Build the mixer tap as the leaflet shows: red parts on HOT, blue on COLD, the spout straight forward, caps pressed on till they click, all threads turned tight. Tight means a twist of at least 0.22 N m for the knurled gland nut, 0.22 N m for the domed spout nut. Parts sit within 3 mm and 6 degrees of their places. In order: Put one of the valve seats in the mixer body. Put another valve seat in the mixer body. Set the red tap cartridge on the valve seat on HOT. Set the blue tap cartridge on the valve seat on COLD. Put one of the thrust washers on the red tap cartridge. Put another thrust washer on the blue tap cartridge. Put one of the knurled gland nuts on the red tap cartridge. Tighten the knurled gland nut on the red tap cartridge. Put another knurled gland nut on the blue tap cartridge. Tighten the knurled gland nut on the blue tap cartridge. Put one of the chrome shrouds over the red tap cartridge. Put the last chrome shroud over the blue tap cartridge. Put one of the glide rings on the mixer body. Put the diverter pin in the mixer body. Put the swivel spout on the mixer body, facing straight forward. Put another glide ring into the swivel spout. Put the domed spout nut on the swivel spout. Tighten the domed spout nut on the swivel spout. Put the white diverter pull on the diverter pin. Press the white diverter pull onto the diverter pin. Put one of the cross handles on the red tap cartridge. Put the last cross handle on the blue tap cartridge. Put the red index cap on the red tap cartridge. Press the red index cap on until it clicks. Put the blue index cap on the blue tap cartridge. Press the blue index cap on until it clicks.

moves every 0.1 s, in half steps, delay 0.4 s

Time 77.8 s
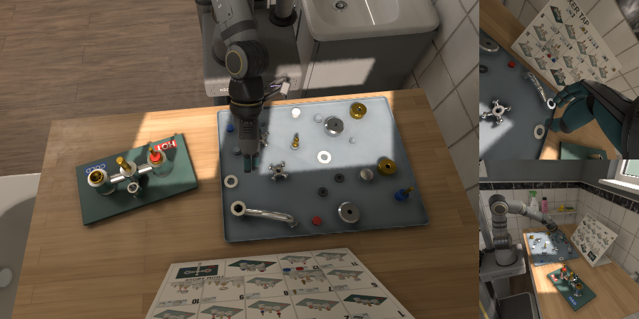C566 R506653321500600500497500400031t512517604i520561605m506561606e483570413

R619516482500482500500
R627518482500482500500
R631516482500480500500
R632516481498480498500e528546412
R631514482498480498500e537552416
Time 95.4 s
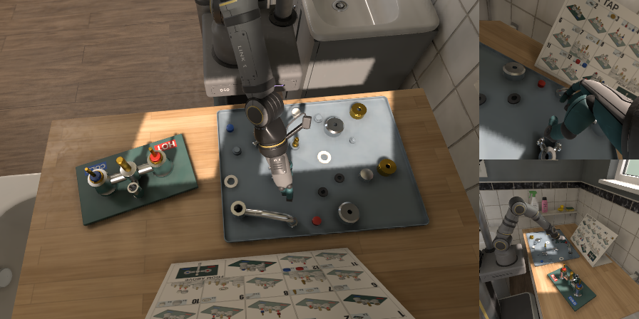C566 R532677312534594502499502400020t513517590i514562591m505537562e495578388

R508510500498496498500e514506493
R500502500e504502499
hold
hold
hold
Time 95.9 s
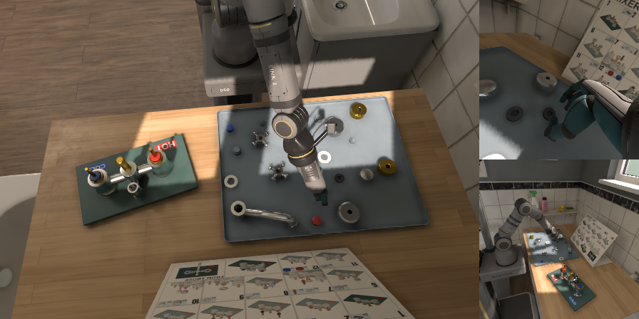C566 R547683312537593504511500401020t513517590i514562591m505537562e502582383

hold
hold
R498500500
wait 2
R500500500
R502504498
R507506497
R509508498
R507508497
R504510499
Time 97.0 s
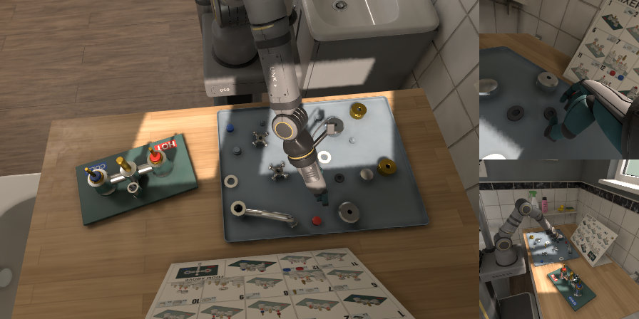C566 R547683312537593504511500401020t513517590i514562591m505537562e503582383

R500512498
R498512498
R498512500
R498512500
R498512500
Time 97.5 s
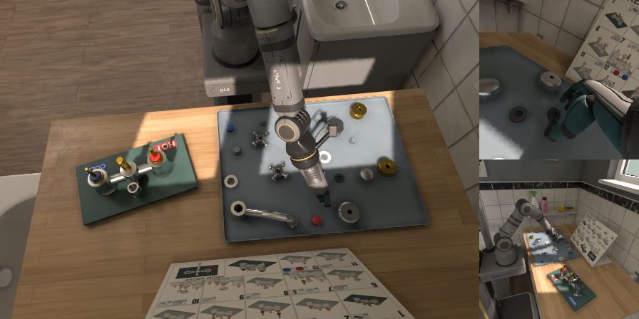C566 R548685311537593504511500401020t513517590i514562591m505537562e505583382

R500510500
R500508500
R498506500
R498504500t500499500
R498500500
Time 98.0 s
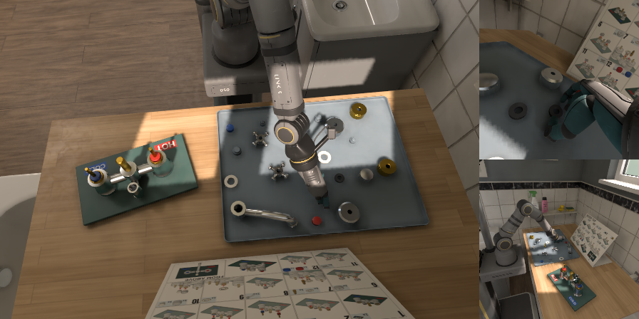C566 R548688311537593504511500401020t513517590i514562591m505537562e507585381

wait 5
R498498500
Rt500502500i500498500
Rt500505500i500495500
hold
Ri501495500
Ri501495500
Rt501502500i501495500
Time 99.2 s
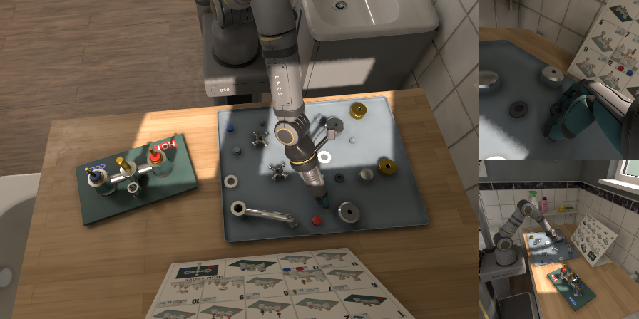C566 R548689311537593504511500401019t514517590i514561591m505537562e507585381

Rt500498500i499500500
Rt500501499i500499499m500500499
Rt500502499i500498499m500500497
Rt500504499i501496499
Rm500500497
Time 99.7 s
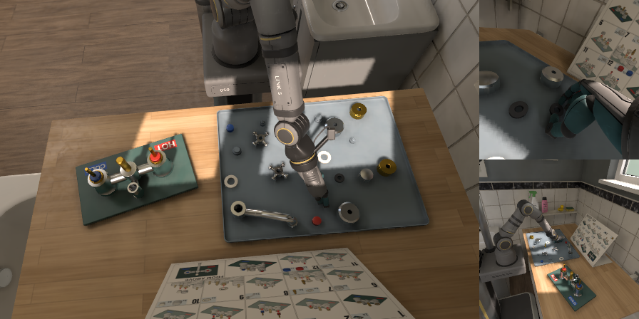C566 R548689311537593504511499401012t514521591i515555592m505537562e507585381

Ri500495499m500500497
hold
Rm500500497
R498498500
R496486499500502500500
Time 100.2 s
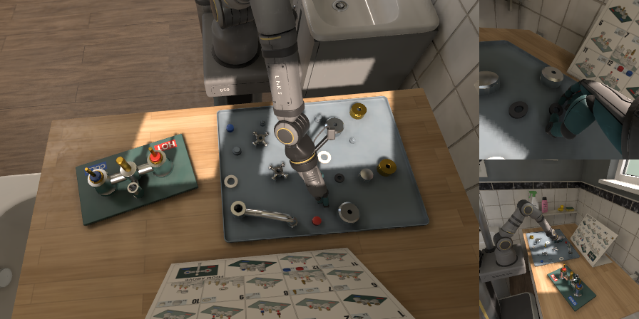C566 R548688311537593504511499401011t514522590i515555591m505537559e507585381

R490472498500504500500
R470458495500512500500
R444450492500522500500t500503498i501495497m500501498
R413452484500532500500
R389456481500536500500
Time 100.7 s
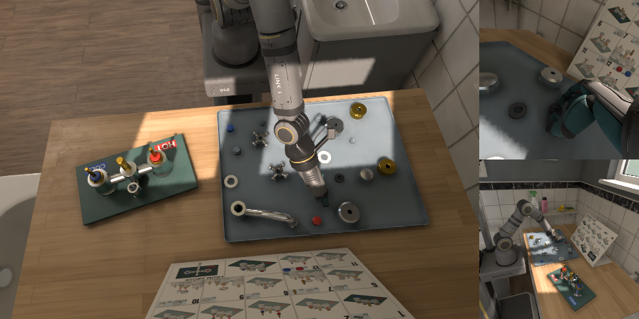C566 R548686311537593503510499401011t514522591i514555592m505537556e506584382

R376462478502540500500
R371462479502542500500
R371462483500542500500
R371462491500542500500
R369462499500542500500
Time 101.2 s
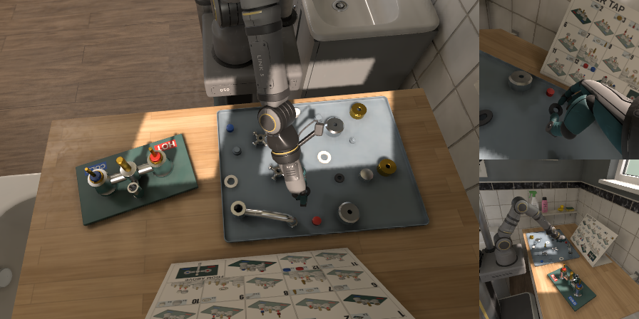C566 R529676308537593495487500401012t514522591i514555592m505538554e499577389

R369462507500540500500
R371462518500540500500
R373464529500542500500
R376464540502542500500
R379464546502542500500
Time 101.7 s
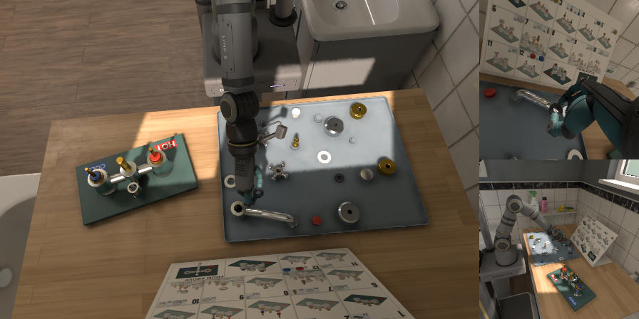C566 R500668306534593483456500410012t514522591i514555592m505538554e493573397

R379464553502542500500
R382466557500542500500
R384466560500540502500
R386468558500540502500
R395470554502536500500
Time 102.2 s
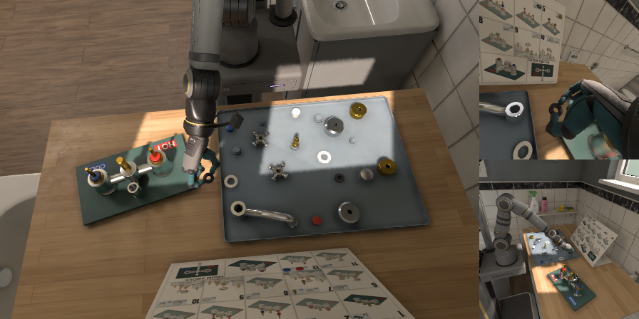C566 R472660315527593474430500429011t514522591i514555592m505538554e490570408

R410476545502532500500
R435492533502524500500
R459510519500516500500
R482514508500508500500
hold
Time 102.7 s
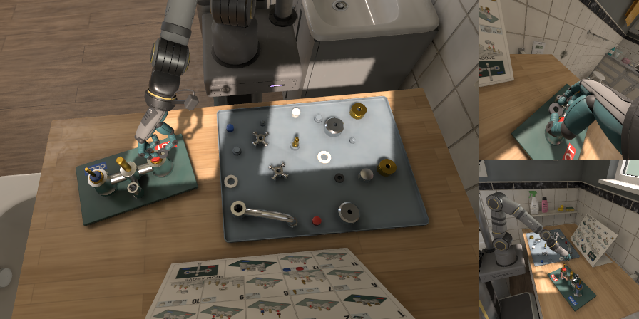C566 R448653328518592467412500452011t514522591i514555592m505538554e490569417

hold
hold
hold
R498502500
R498506500
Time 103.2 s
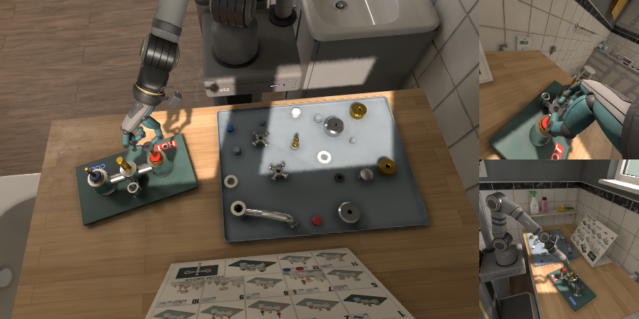C566 R443655330516593466409500458011t514522591i514555592m505538554e489569417

R498508500
R498510498
R500512498
R500512498
R500512500
R500512500
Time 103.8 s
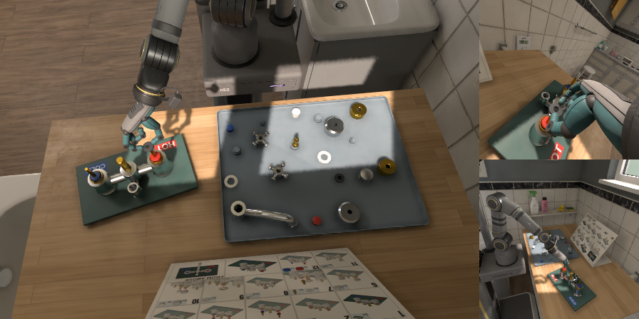C566 R442656330516593466409500458011t514522591i514555592m505538554e489569416

R500512500
R500512498
R498512498
R498512498
R498512500
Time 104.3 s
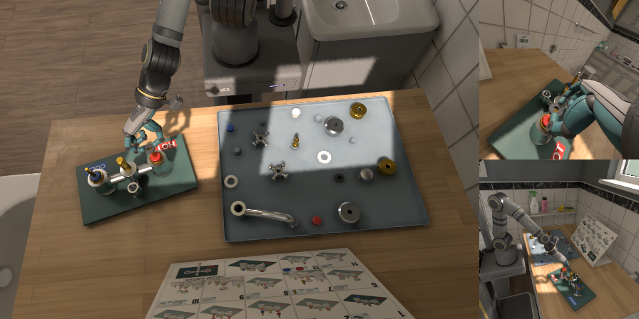C566 R442659330516593466409500459011t514522591i514555592m505538554e489569414

R500512500
hold
hold
hold
hold
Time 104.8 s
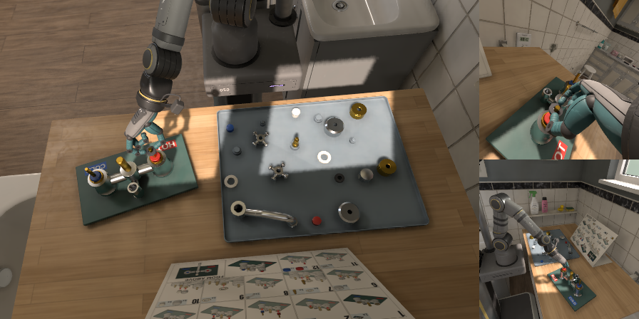C566 R442661330516593466409500458011t514522591i514555592m505538554e488570412

Rt500502499i501497499
Rt500499500i500499500
Ri500501500
Rt500498500i500502500
Rt500497500i500504500
Rt499495500i499507500m500499504
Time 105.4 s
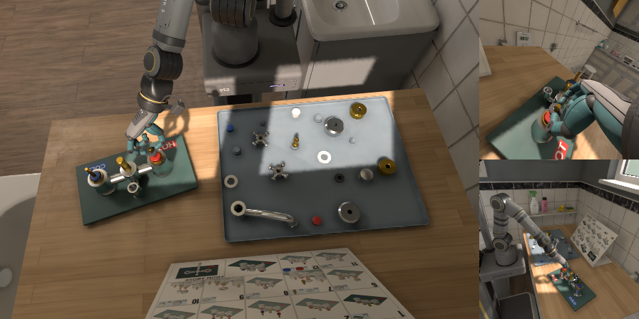C566 R442662330516593466409500458012t514522591i515555592m505538554e488570412

Rm500500505
Rm500500505
R498498498t500499500m500500505
R500480498
R507460495500494500500
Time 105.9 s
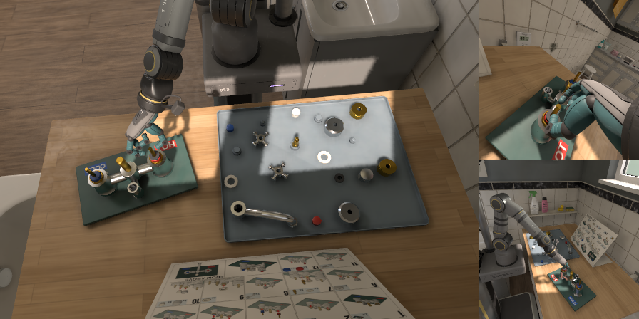C566 R442662330516593466409500458018t514518591i514560592m505537556e488570412

R535450483500484500500m500500501
R563454467500472500500
R589478452500464500500
R603502445500462500500
R611522443500462500500
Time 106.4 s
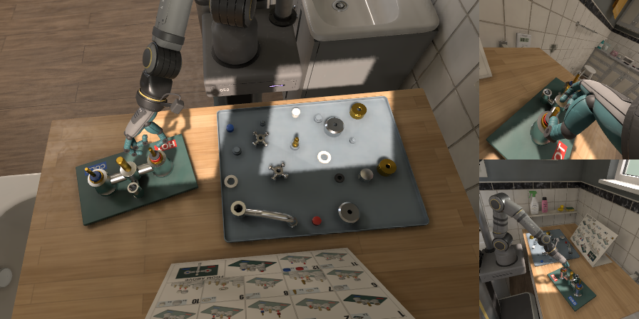C566 R443658330516593466410500457021t513516591i514562592m505537562e489569416

R614528442500462500500
R615530444500460500500
R615530446500460500500
R618530451500460498500
R620530457500462498500
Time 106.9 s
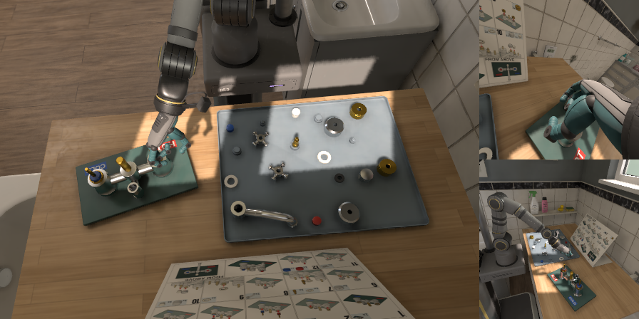C566 R464656319524593472424500434021t513516591i514562592m505537562e490569412

R622530466498462498500
R624530477498462500500
R623532489500460500500
R625532500500460500500
R623532511500460498500
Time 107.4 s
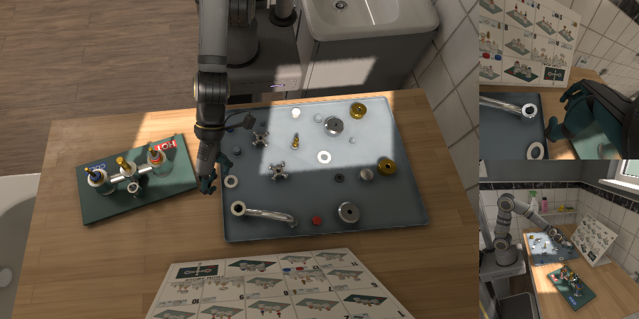C566 R490662308532593481447500415021t513516591i514562592m505537562e491572402

R623532520498462498500
R621532529498462498500
R621532538500462500500
R618530541500462500500
R615530543500462500500
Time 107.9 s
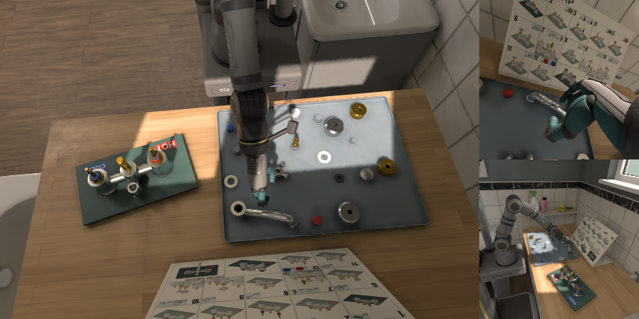C566 R518669307536593491476500403021t513516591i514562592m505537562e494575394

R610530539500462498500
R600528537500466498500
R574532527500474500500
R545532516500482500500e523518479
R521524509
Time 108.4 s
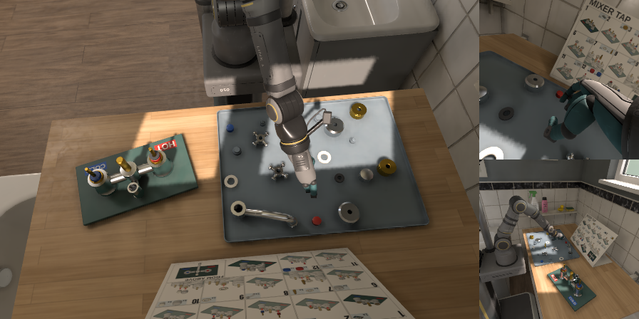C566 R545676316537593501505500400021t513516591i514562592m505537562e500578389

hold
hold
hold
R498500498
R502502498
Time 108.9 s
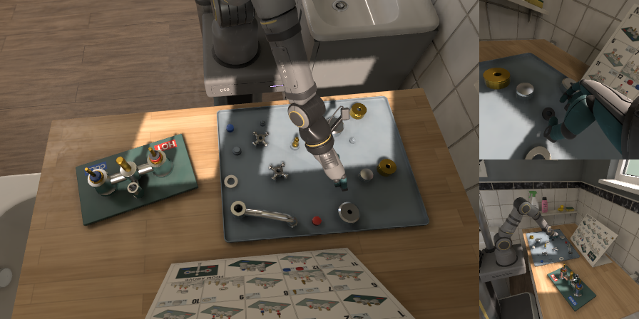C566 R558683321536593508521500402021t513516591i514562592m505537562e504581385

R505504497
R509506498
R509508498
R506510499
R502512500
R498512500
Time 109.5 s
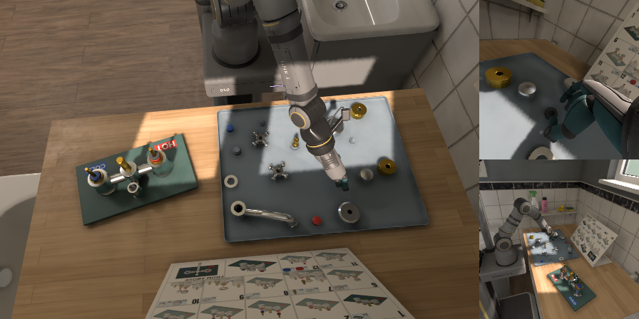C566 R559683321536593508521500402021t513516591i514562592m505537562e505582384

R498512500
R498512500
R498512500
R498510500
R498508498
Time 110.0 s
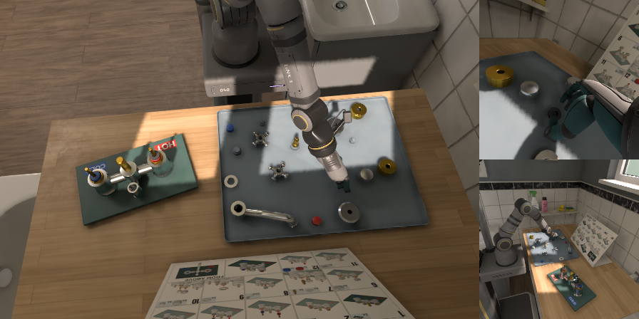C566 R560686321536593508521500402021t513516591i514562592m505537562e507583383

R500506498
R500506500
R498506500
R498500500
hold
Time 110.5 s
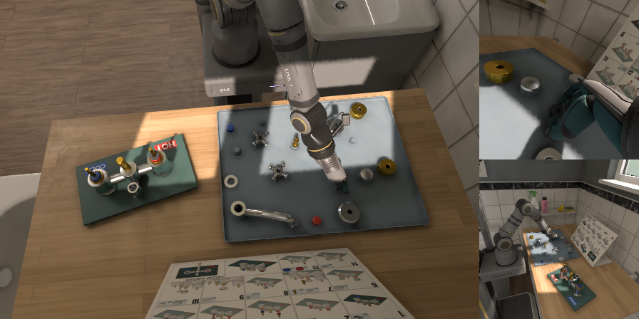C566 R560689320536593508521500402021t513516591i514562592m505537562e508584382

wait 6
R498498502t500503500i500497500
Rt500505500i500495500
R500498500
Ri501495500
Ri501495500
Rt501502500i501495500
